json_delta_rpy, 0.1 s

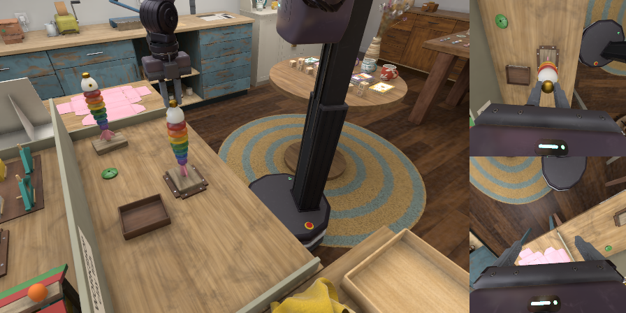R 460 -219 448, 1 -1 -100, -1 100 -1, 110. L 525 341 305, 0 0 -100, -93 -36 0, 24. Camera 434 1018 626, -10 -78 -61, -99 12 0

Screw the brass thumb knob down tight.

{"left": {"position": {"x": -0.2, "y": -0.5, "z": 0.1}, "rotation": {"roll": 0.0, "pitch": 0.0, "yaw": -0.1}, "grip": 0.36}}
